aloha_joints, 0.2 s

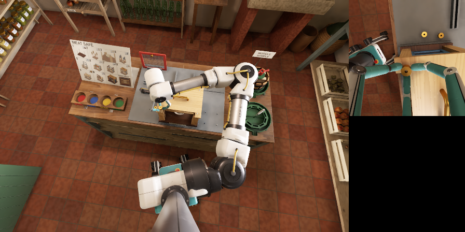R joints 100 31 -92 126 97 -88 150, 445 -16 213, 0 0 -100, 57 -82 0, 19, tips 0 -18 199, 13 9 199, -13 8 199. Torso joints 377. Base. Camera 53 -18 1076, 35 -7 -93, -21 -98 0
[1.737, 0.543, -1.600, 2.190, 1.697, -1.541, 2.610, 0.11, 0.000, -0.018, 0.199, 0.013, 0.009, 0.199, -0.013, 0.008, 0.199, 0.377, 0.000, 0.000, 0.000]

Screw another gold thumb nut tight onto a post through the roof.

[1.713, 0.548, -1.575, 2.192, 1.687, -1.557, 1.965, 0.14, 0.000, -0.021, 0.199, 0.016, 0.010, 0.199, -0.016, 0.010, 0.199, 0.377, 0.000, 0.000, 0.000]
